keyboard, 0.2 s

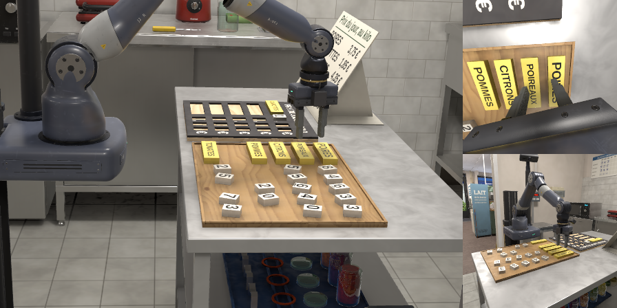R 212 529 1791, 1 100 1, 95 -1 32, 46. Base. Camera 594, 1 31 95, 100 -4 0

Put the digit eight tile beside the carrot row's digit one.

> d9 f1 s47 q2
